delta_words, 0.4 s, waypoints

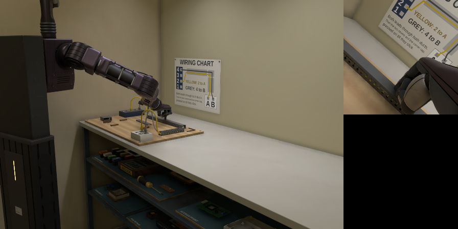R -38 396 1866, 17 93 32, 65 -35 67, 0, tips 18 37 67, 14 41 105, 5 37 62, -8 34 56, -19 33 50. Base. Camera 1287, 0 20 98, 100 0 0

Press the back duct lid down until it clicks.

R right 1 down 3 away 2 tipaway 0t500500501i500499500m500500500r500500500l500500500 B500500500
